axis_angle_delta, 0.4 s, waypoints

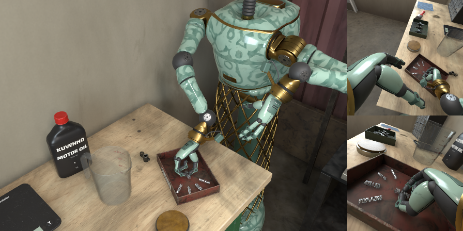R 473 102 3, 26 38 -89, 89 -45 7, 2, tips 16 27 90, 16 46 92, 5 37 55. L 354 212 221, 12 -73 -67, -77 -50 40, 81, tips 13 10 103, 18 -89 104, 3 -89 105. Camera 1039 589 825, -57 -55 -61, -69 73 -1

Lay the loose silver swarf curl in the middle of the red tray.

right position: 0.0 0.0 -0.2; gripper: 0.9; thumb: 0.0 -0.6 0.1; index: 0.0 0.5 0.0; middle: 0.0 0.0 0.0
left position: 0.0 0.0 0.0
